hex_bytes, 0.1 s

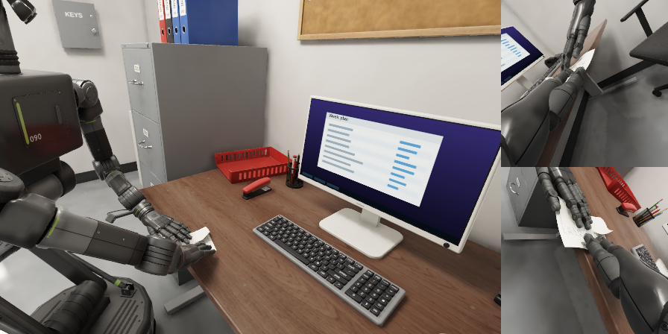R -161 576 554, 11 99 7, 20 -9 98, 30, tips 56 104 75, 27 143 97, 4 153 102, -17 145 98, -39 121 88. L -267 611 709, 36 90 -23, -76 43 49, 31, tips 55 -104 74, 27 -145 95, 4 -155 100, -17 -146 96, -40 -122 86. Camera 1285, 1 39 92, 100 -2 0

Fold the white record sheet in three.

7F88057A7800800800DD28008008008008008008008008008008008008008008007FE80F804800800800B1680080080080080080080D80A8067F380380E800800800
